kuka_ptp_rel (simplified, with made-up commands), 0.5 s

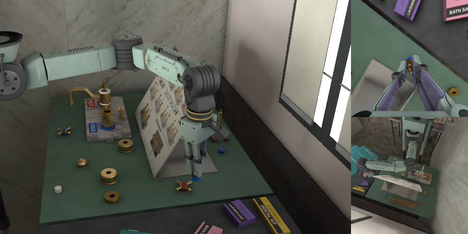R joints -16 93 85 91 -93 -95 159, 707 -270 846, 1 0 -100, -81 -58 -1, 11. Torso joints 613. Base. Camera 427 -1116 1456, 22 86 -46, 97 -24 2

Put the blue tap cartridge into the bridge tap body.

PTP_REL {A1 -8.67, A2 1.67, A3 -3.80, A4 16.53, A5 -4.18, A6 -1.97, A7 -17.14}
GRIP(0.4)
SET_torso({t1 1.3})
